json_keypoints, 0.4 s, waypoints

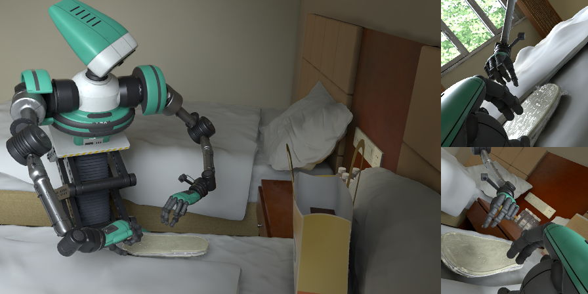R 592 -42 78, -18 54 -82, -26 78 57, 40, tips 15 19 124, 24 74 125, 6 74 125, -10 40 66, -22 39 59. L 480 137 57, 25 -55 -80, -33 73 -60, 28, tips 15 -25 124, 24 -68 125, 6 -69 126, -10 -40 66, -21 -39 59. Camera 1709 -419 819, -81 49 -34, 50 86 5
{"right": {"points": [613.8, -106.8, 176.8, 599.5, -64.8, 61.4, 584.3, -18.4, 95.5], "thumb": [14.8, 19.3, 124.5], "index": [24.0, 73.7, 125.2], "middle": [6.2, 74.0, 125.3], "ring": [-9.7, 40.3, 66.0], "little": [-21.5, 38.7, 59.3]}, "left": {"points": [449.9, 202.5, 152.5, 472.0, 154.1, 42.3, 487.8, 119.1, 71.4], "thumb": [15.2, -25.3, 124.5], "index": [23.8, -68.3, 125.4], "middle": [5.9, -68.6, 125.5], "ring": [-9.9, -40.4, 66.1], "little": [-21.4, -39.3, 59.2]}}

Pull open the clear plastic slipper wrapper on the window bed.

{"right": {"points": [613.7, -106.8, 176.8, 599.6, -65.1, 61.2, 584.2, -18.3, 95.5], "thumb": [14.8, 19.5, 124.4], "index": [24.0, 73.8, 125.2], "middle": [6.2, 74.1, 125.4], "ring": [-9.7, 40.4, 65.9], "little": [-21.1, 39.1, 58.4]}, "left": {"points": [374.7, 91.8, 138.3, 405.3, 51.7, 26.8, 428.0, 19.9, 54.8], "thumb": [15.4, -25.2, 124.5], "index": [23.8, -68.7, 125.3], "middle": [5.9, -68.7, 125.5], "ring": [-9.9, -40.6, 66.1], "little": [-21.6, -39.5, 58.4]}}
